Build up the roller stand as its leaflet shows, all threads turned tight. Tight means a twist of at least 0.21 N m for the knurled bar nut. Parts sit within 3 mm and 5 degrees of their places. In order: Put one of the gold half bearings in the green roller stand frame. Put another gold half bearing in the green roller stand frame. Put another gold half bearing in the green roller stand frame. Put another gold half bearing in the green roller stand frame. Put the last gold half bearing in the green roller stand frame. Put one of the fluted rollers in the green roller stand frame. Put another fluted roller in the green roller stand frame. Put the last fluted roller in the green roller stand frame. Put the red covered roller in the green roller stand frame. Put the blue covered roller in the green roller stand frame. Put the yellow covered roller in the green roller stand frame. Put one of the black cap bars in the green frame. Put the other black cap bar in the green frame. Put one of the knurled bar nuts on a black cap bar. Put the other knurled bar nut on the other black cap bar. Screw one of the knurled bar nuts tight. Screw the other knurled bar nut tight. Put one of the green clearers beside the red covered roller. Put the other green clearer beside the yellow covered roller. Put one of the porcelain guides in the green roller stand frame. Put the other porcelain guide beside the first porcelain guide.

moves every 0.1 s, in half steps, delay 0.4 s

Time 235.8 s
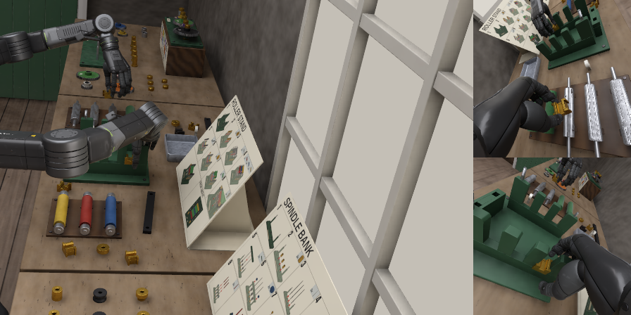C526 R455702653492599507491492599060t516514625i521581626m504596625r487597622l472597606e425654559 L419691752501600500440501580027t518467626i523433627m504416625r488415622l473413609e337664748

R498430498500504498500m500495500r500495500l500496501e493464505
R497418493500510498500m500495500r500495500l500496501e490454500
R494414471498518498500m500496500r500496500l500499500e483450477
R489420443497526496500m500496500r500496500l500496500
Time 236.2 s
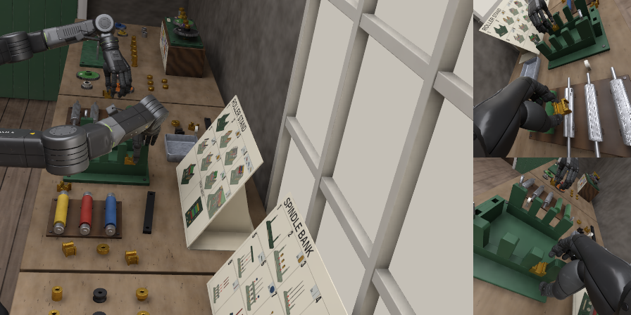C526 R455696653492599507491492599057t515514625i521580626m504591625r488592622l472593608e424653559 L419691752501600500440501580027t518467626i523433627m504416625r488415622l473413609e337664748

R486452415495532497500m500496500r500496500l500496500
R485482399495532497500m500496500r500495500l500495500
R485512391495532497500m500496500r500496500l500496500e458500398
R484526393496532499500e455506405
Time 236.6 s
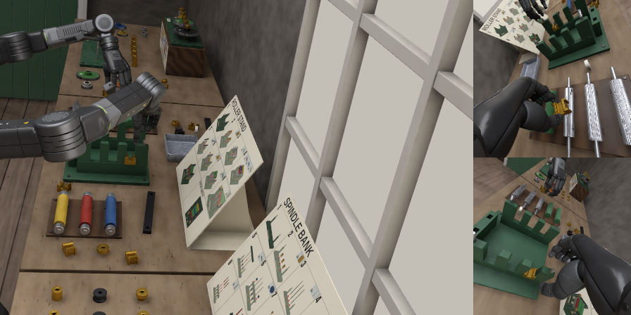C526 R454679649494600507500493600054t515514625i521580626m504586625r488586622l472589609e422644557 L418692752501600500440501580027t518467626i523433627m504416625r488415622l473413609e337664748

R484536395496532499500l500499500e452514409
R485540399496532499500
R486546403493532497500
R487544411494530499500
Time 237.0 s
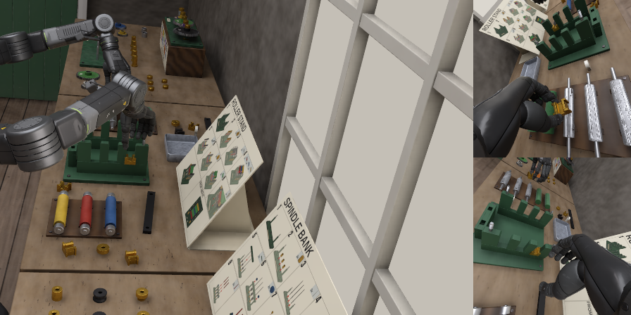C526 R451677629498600505523496597051t515514625i521580626m504581625r488581622l472582609e414640537 L419691751501600500440501580027t518467626i523433627m504416625r488415622l473413609e337664749

R489536431496524499500
R491526451498516498500
R493514475498508500500
R496504491
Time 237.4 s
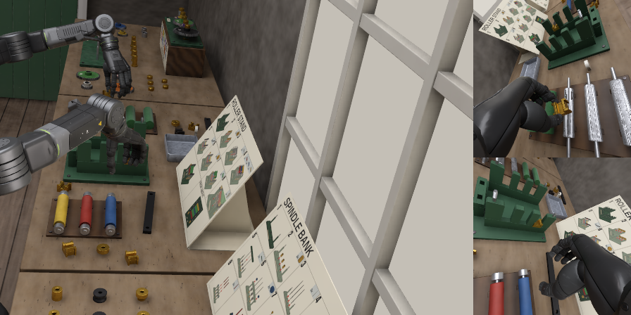C526 R449686608500600502546499589051t515514625i521580626m504580625r488580622l472582609e403644518 L419691751501600500440501580027t518467626i523433627m504416625r488415622l473413609e337664748

hold
hold
hold
hold
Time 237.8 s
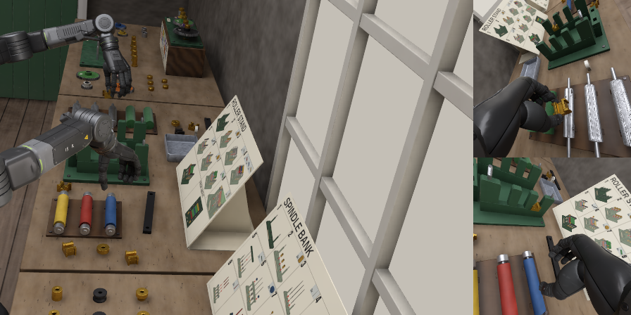C526 R447692599500600500555500584051t515514625i521580626m504580625r488580622l472582609e397650510 L419691751501600500440501580027t518467626i523433627m504416625r488415622l473413609e337664748

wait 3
B501500496
B502502486
B504504471
B507506455
B509506443
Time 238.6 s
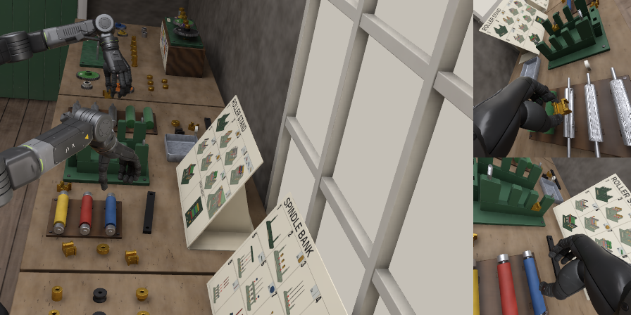C526 R447691599500600500554500584051t515514625i521580626m504580625r488580622l472582609e397650510 L419691751501600500440501580027t518467626i523433627m504416625r488415622l473413609e337664748

R500498500 B511507434
B512508429
B512509427
B511508429
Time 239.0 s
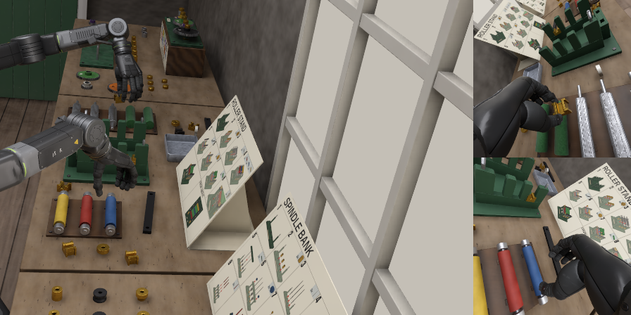C526 R446691588500600500563500578051t515514625i521580626m504580625r488580622l472582609e390650505 L433691742501600500448501586027t518467626i523433627m504416625r488415622l473413609e348664747

B510507435
B509506444
B507506455
B505504470
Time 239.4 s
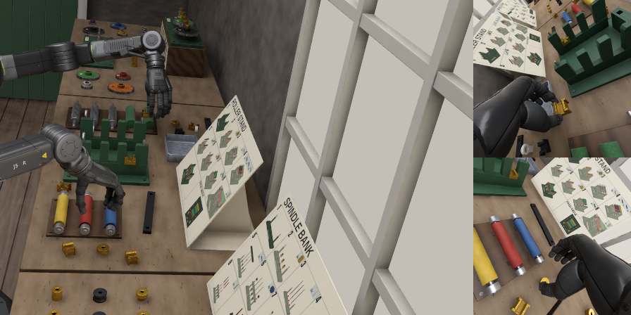C526 R441691564500600500577500563051t515514625i521580626m504580625r488580622l472582609e369650495 L460691718500600499467501595027t518467626i523433627m504416625r488415622l473413609e378664741

B502502486
hold
hold
hold
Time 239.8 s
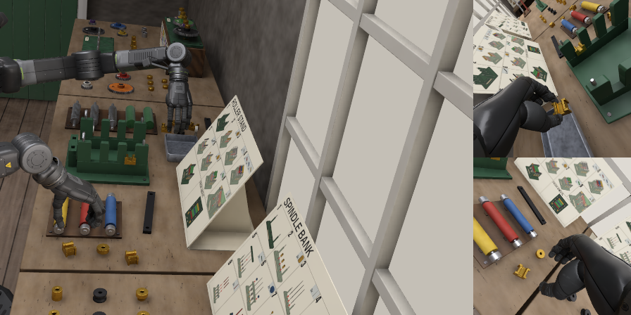C526 R434691547500600500586500551051t515514625i521580626m504580625r488580622l472582609e350650490 L476691696500600500482500598027t518467626i523433627m504416625r488415622l473413609e401664731

hold
R499516506t500501500i500498500m500498500r500498500l500498500
R496534511t500503500m500499500r500496500l500497500
R493552518t501515498i500492499m500496499
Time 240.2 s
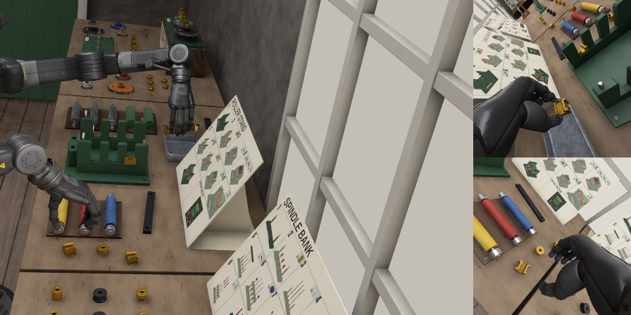C526 R433691546500600500587500550051t515514625i521580626m504580625r488580622l472582609e348650490 L477691695501600499484501599027t518467626i523433627m504416625r488415622l473413609e404664729

R496562519t500501500i500498500m500499500
R495558517t501510498i500493499m500495499
R498542509t500495500i500502500m500499500
R497520505
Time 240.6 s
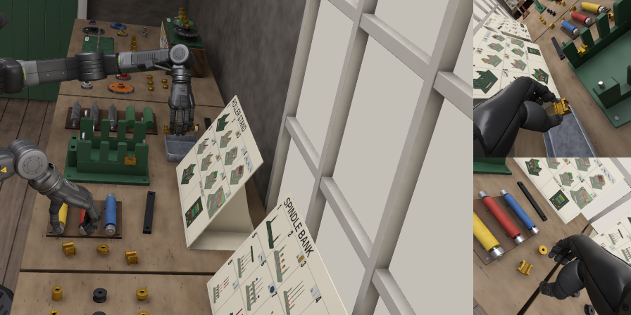C526 R433696548500600500587500550047t515516625i521578626m504579625r488577622l472579609e348651490 L477691695500600499484501599027t518467626i523433627m504416625r488415622l473413609e404664729

R498506500m500501501
R498498500
hold
R498500500500498500500
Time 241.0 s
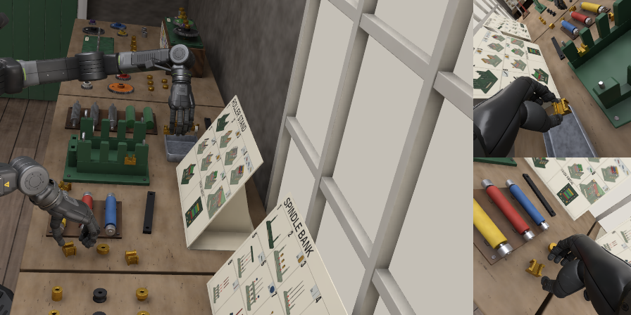C526 R432707551500600500587500550037t516522624i521574625m504575625r488576622l472579609e350654490 L477691695500600499484501599027t518467626i523433627m504416625r488415622l473413609e404664729

R498510498500496500500
R495522497500494500500
R496528499e502504498
R498526500e504500501
R498514500
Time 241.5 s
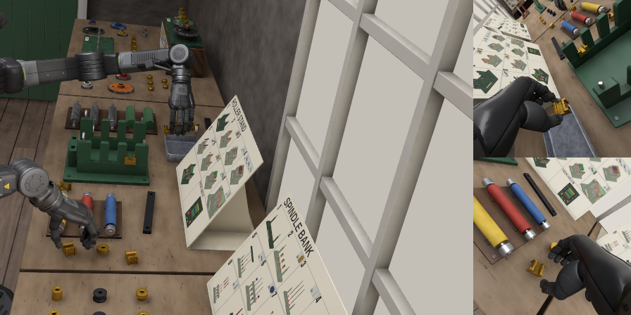C526 R432708551500600500586500550043t515518624i521576625m504576625r488576622l472579609e350654490 L477691695501600499484501599027t518467626i523433627m504416625r488415622l473413609e404664729

hold
hold
hold
Rt507512501i500491501m500508500r500508500l501504500
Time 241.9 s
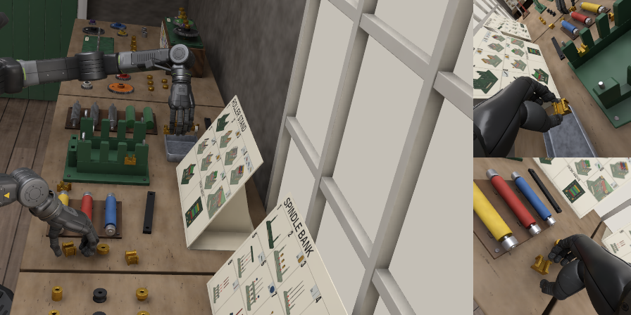C526 R432714550500600500585500552043t515518624i521576625m504576625r488576622l472579609e350655490 L477691695501600499484501599027t518467626i523433627m504416625r488415622l473413609e404664729

Rt507518501i501491501
Ri501490501l501504500
Ri500488499l500503500
Rt501508499i499487498m500501500l500503500
Rt501512497i499485496l499503500
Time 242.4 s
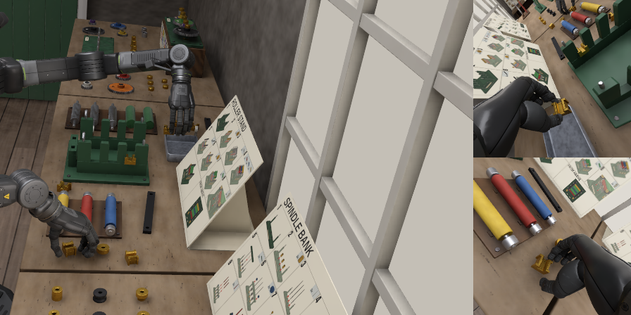C526 R432714550500600500585500552037t519524625i521571626m504580626r488581622l473581609e350655490 L477691695501600499484501599027t518467626i523433627m504416625r488415622l473413609e404664729

Rt501517495
Rt500518495
Rt500519494
hold
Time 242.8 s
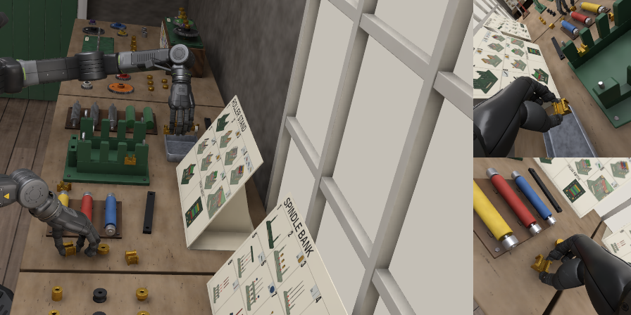C526 R432714550500600500585500552030t522530626i522566627m504584625r488584622l473586609e350655490 L477691695501600499484501599027t518467626i523433627m504416625r488415622l473413609e404664729

hold
hold
hold
R500500500
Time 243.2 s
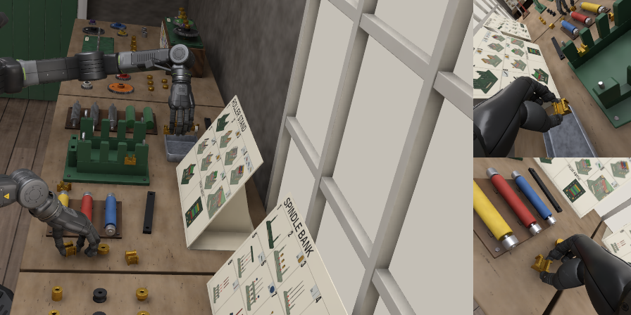C526 R432714550500600500585500552028t521532626i523567627m504584625r488584622l472587609e350655490 L477691695501600499484501599027t518467626i523433627m504416625r488415622l473413609e404664729

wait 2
L498496500
hold
R498496500
R498484500 L494488501498500500500
R499468504500498500500 L490478502496500501500
R499452527502488498500 L480466502494498499500
R496444554503478495500 L470462502492498500500
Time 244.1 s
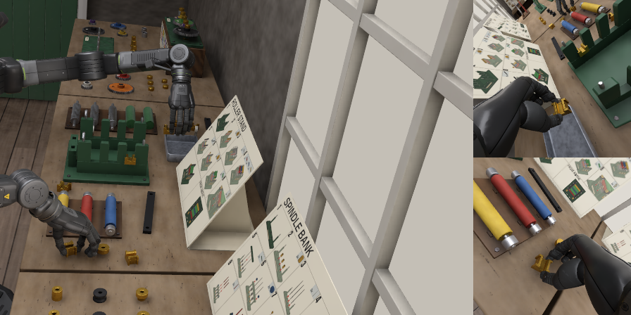C526 R432714550500600500585500552028t521533626i523567627m504584625r488584622l472587609e350655490 L477691695501600499484501599027t518467626i523433627m504416625r488415622l473413609e404664729

R495446578505472495500 L458458504490498500500
R495454593507468495500e547470524 L450460505488498502500
R497460600507464497500e556470528 L444462507486498503500
R497460602507464497500e561474533 L442464505486498503500
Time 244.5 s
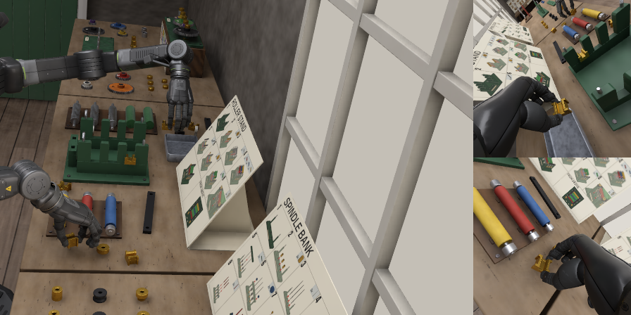C526 R432707554501600501582499557028t520533625i523567627m504584625r488584622l472587609e351654490 L475687695501600496483504598027t518467626i523433627m504416625r488415622l473413609e402663731

R497464600509466496500e562482535 L440472503486498503500
R497464602509466496500e562482539 L435478502486498501500
R497468600509466496500e565488545 L436494504486496501500
R497470602508464499500e571492550 L440510505488498502500
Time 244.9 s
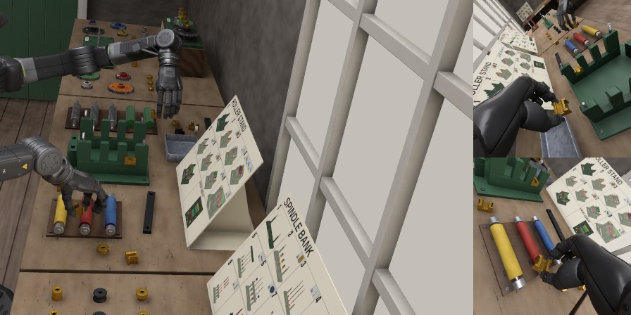C526 R432698573503600506566494575028t520533625i523567627m504584625r488584622l472587609e360648495 L465679695500599488481512598027t518467626i523433627m504416625r488415622l473413609e396663738

R499472600508466499500e567500554 L460524504490498502500
R497470602510466498500e569500562 L478532500490498500500
R497474600510466500500e567508565 L487532498
R497474602510466500500e569514574 L494524499496500501500
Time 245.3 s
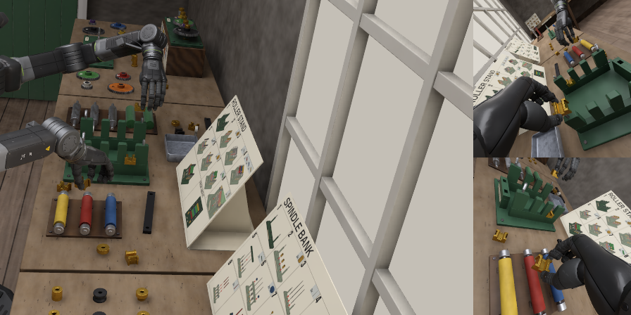C526 R431691595503599512545488588028t520533625i523567627m504584625r488584622l472587609e373644503 L452677696500598478479521595027t518467626i523433627m504416625r488415622l473413609e384666747

R497474602510466500500e566518579 L498510498
R497478602510466500500e561520584
R497484600508466500500e558524593
R497488592508468500500e550526592
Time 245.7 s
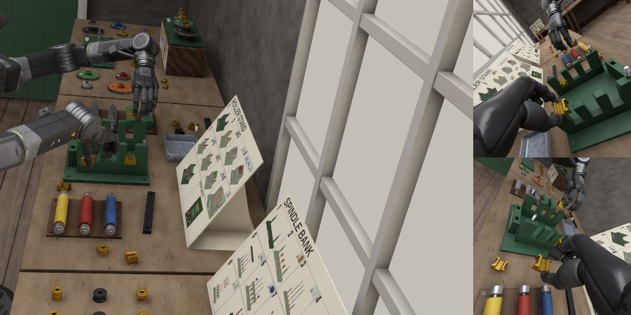C526 R431686617499598518522482596028t520533625i523567627m504584625r488584622l472587609e387644516 L447683696500596473478526594027t518467626i523433627m504416625r488415622l473413609e376669752

R499504567506476501500e536530571
R499514539504486501500e520524543
R499512515
R496504503
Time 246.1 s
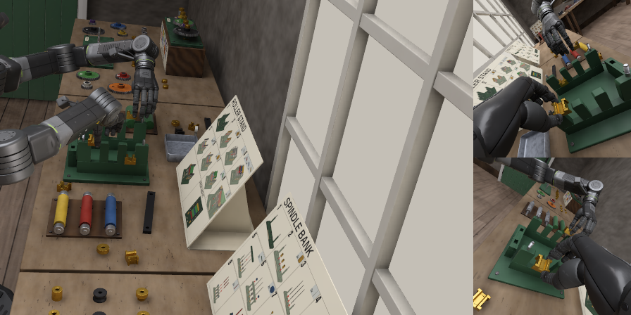C526 R431682639493597523497476597028t520533625i523567627m504584625r488584622l472587609e400648534 L447684696500596472478527594027t518467626i523433627m504416625r488415622l473413609e376669752

R498498498502500500500
hold
hold
hold
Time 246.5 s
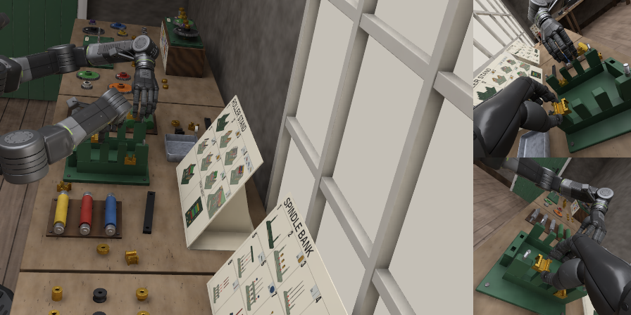C526 R431685647490596525489474596028t520533625i523567627m504584625r488584622l472587609e406652544 L448684696499596472478527594027t518467626i523433627m504416625r488415622l473413609e376669752

hold
R497496496
R497496494
hold
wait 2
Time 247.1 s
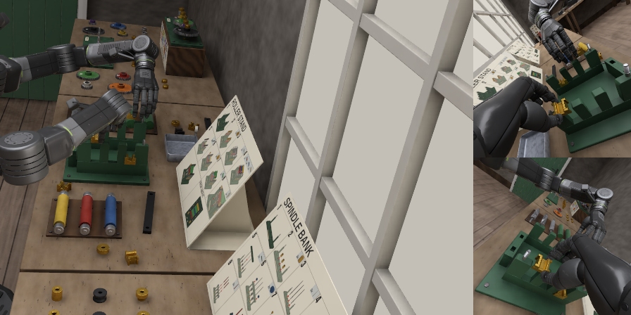C526 R431685647490596525489474596028t520533625i523567627m504584625r488584622l472587609e406653544 L448684696499596472478527594027t518467626i523433627m504416625r488415622l473413609e376669752

R496498501498502500500 L497496496505494503500
R494498503492504501500 L494494491510486508500
R494500503 L494496491510484508500
R496504503496502501500 L495500495
